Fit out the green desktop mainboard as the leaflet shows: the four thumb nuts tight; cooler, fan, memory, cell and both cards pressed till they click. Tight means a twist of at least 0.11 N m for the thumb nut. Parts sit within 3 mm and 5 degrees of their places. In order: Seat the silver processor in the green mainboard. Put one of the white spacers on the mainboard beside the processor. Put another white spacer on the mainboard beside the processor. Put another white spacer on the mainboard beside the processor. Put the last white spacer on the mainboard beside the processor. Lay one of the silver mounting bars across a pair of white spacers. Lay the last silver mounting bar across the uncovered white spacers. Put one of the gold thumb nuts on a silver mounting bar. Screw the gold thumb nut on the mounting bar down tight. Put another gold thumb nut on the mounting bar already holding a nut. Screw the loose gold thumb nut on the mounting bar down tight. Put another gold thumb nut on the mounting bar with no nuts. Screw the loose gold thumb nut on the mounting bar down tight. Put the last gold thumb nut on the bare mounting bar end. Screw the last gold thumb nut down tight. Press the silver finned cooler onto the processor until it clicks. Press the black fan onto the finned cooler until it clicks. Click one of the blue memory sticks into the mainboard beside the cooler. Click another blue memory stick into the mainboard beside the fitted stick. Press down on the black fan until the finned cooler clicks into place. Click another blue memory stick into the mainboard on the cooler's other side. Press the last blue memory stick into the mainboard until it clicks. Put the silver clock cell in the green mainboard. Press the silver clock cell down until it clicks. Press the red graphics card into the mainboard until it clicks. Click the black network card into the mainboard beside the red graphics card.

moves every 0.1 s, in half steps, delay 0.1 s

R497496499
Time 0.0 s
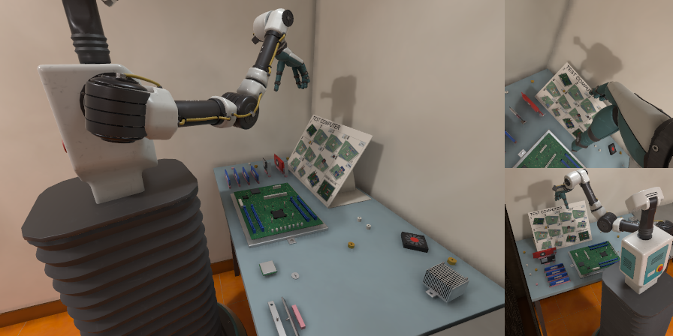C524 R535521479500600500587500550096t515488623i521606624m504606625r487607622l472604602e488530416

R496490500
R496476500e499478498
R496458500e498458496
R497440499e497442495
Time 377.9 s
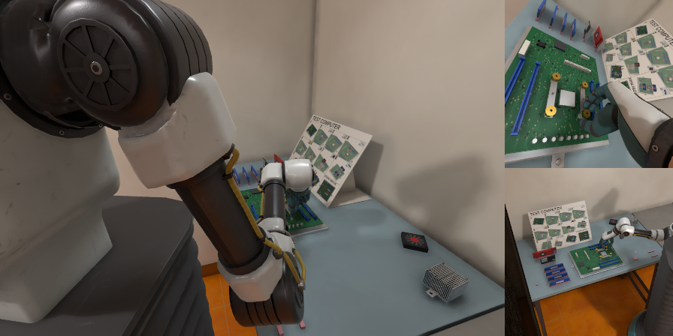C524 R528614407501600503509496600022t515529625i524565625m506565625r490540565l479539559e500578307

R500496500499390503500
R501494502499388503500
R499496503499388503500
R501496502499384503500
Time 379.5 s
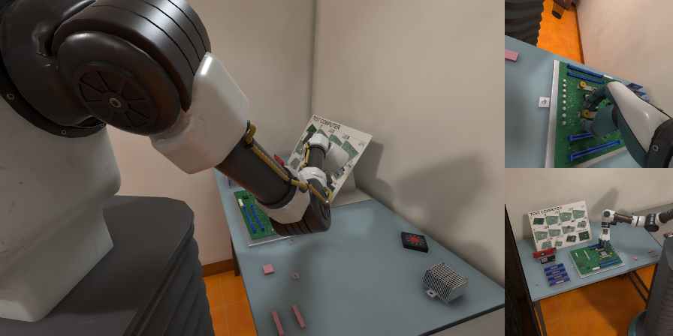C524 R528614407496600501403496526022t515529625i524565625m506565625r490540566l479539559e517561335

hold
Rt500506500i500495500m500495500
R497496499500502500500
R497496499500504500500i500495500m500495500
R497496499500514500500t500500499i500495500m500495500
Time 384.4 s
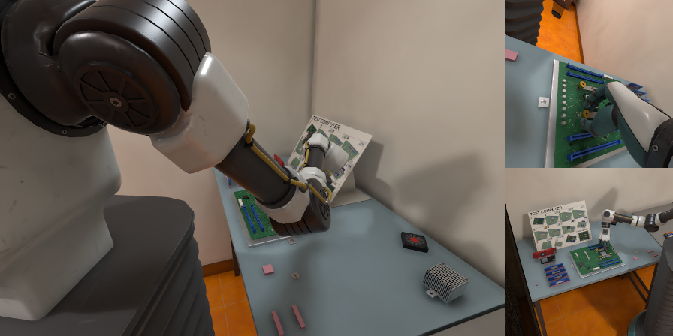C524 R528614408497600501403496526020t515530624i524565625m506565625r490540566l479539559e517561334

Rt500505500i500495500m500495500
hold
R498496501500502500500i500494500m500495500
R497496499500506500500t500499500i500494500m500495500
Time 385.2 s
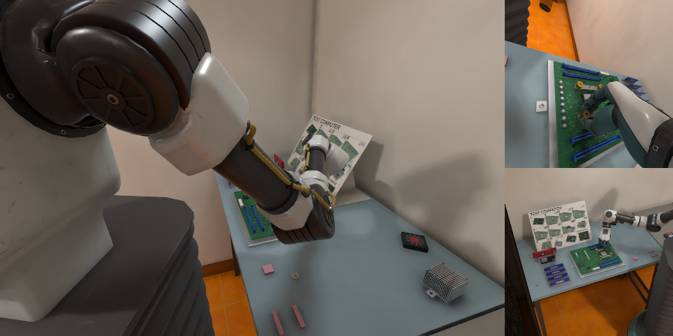C524 R528614408497600501409497542012t515531625i524557626m506558626r490540566l479539559e518563329

R496496497500612500500i498493497m499492496r500500497
R495496498500610500500t503514495i498492497r500500497l501501497
R494496501502608499500r500500497
R496496500502608499500r500500497l500500498
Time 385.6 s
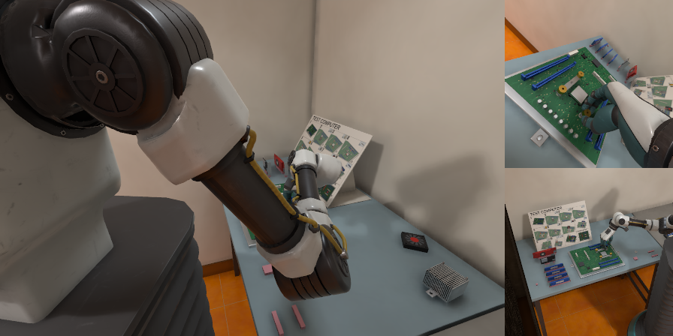C524 R528614407498600502462497593008t514536624i524558625m506559625r490540563l479540556e515571309

R496496500502608499500r500500497l500500498
R496496502499610498500
R496496502499612498500r500501497l500501498
R496496502499614498500
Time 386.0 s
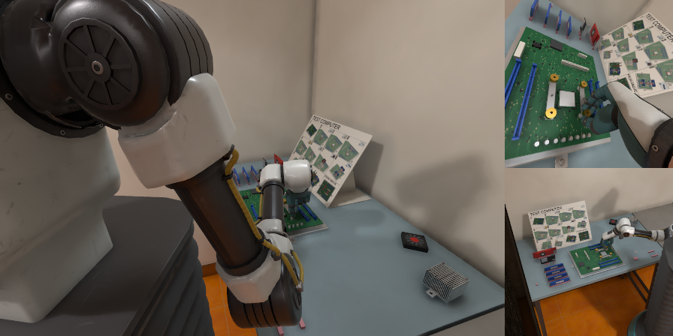C524 R528614407500600503533497594008t515535624i524558625m505559625r490540559l479540554e497579307

R496496502499618498500
R498496501496618497500r500501499l500501499
R498494501496618497500
R498494501496620497500
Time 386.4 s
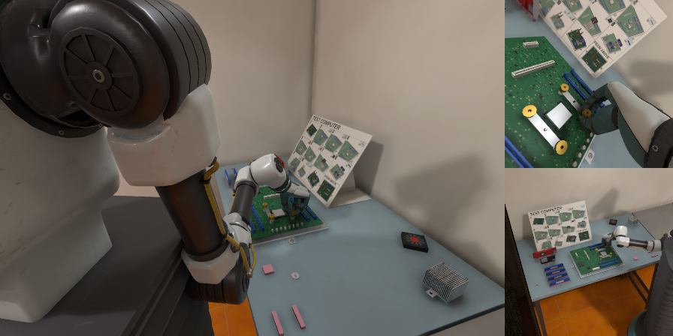C524 R528614407501600502589498545008t515535624i524558625m505558625r490541557l478541552e480579320

R498494501499618498500m500494497r499501499l500500499
R498494501499618498500
R498494501499618498500t502512496m500494498
R499494498497586499500t501506498i499497499m500497499
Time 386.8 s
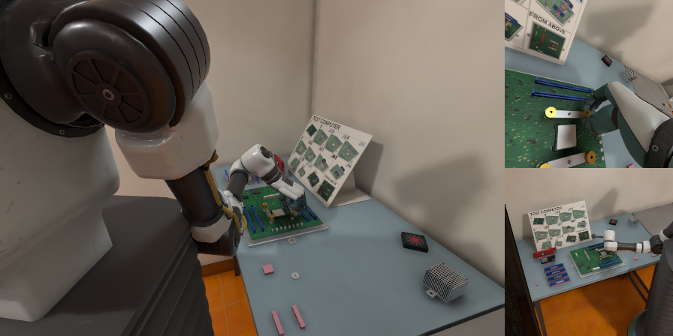C524 R528614408503600499594497467008t515535624i524558625m505558625r490542556l478542551e477572339

R499494498500540500500t500499500i500501500m500501500r501500501l500500501
R498496496501476502500t500498500i500503500m500502500
R496496497501424502500t501496500i500505500m500504500
R496496495500392500500
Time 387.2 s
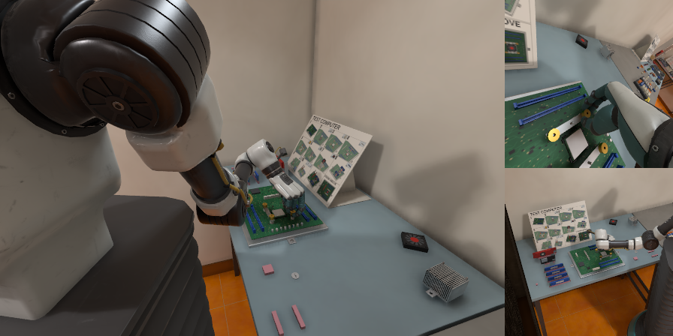C524 R528614408502600498579497439012t514533624i524559625m505560625r491542557l478542551e480566348

R496496497502382499500t500498500
R499496498502380499500i500501500m500502500r499499502l501498502
R499498498502382499500i500501500l500499502
R499498498502380499500t500499500m501502500r500499506l501498505
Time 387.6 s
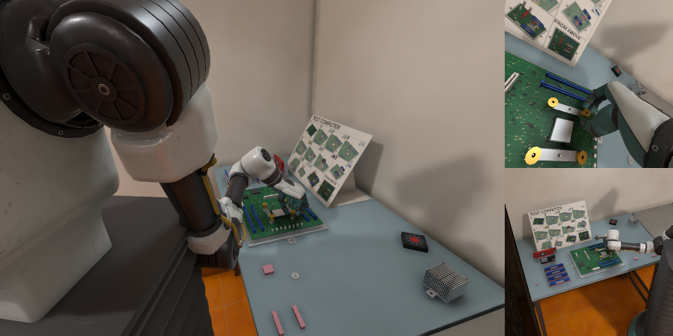C524 R528614407502600500600498510018t515530624i524563625m505563625r490542557l478541552e477576329

R499498498502380499500r500499505
R499496498504382500500r500500503l500500503
R499496498503388501500r500500502l500500502
R497496499503392501500r500500502l500500502
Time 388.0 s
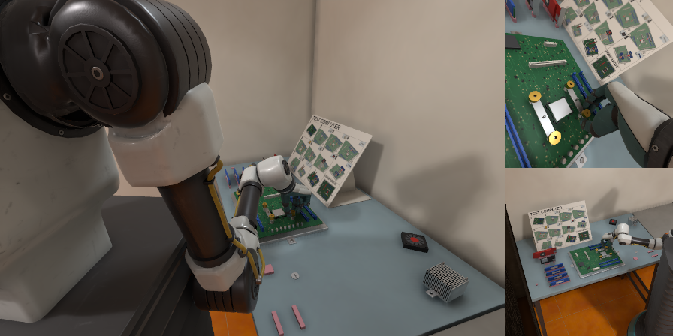C524 R528614407502600502563497578020t515529624i524564625m506565625r490540563l479539557e487580312

R498496501503392501500r500500502
R498496501501390502500r500500502
R500496500501388502500l501500501
R501496502502390504500
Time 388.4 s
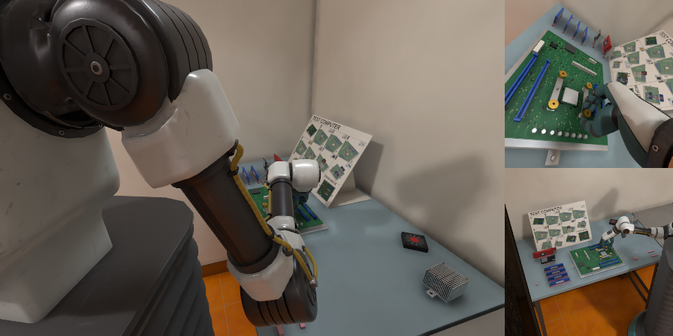C524 R528614407501600503494497600020t515529624i524564625m506565625r490541565l478539559e507575306

R501496502502388504500
R499494503499386503500
R499494503499384503500
R496494502499392503500
